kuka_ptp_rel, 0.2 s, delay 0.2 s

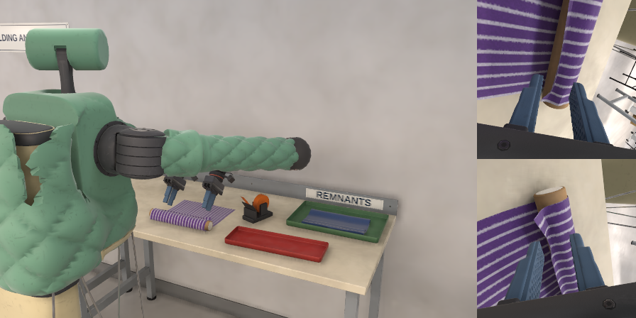R joints 81 31 -102 96 -66 92 -29, 651 -67 80, -62 -2 -78, -78 -2 62, 29. L joints 89 35 -114 98 119 -84 -34, 646 134 67, -62 -2 -79, -79 -2 62, 29. Torso joints 728. Base. Camera -793 -1036 799, 84 47 -28, 49 -87 -1

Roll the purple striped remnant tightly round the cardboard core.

R: PTP_REL {A1 2.45, A2 2.70, A3 -0.47, A4 5.24, A5 -5.50, A6 -3.18, A7 2.72}
R: GRIP(32.7)
L: PTP_REL {A1 1.27, A2 0.06, A3 -0.68, A4 3.49, A5 -5.35, A6 3.87, A7 4.17}
L: GRIP(40.9)
SET_torso({t1 3.9})
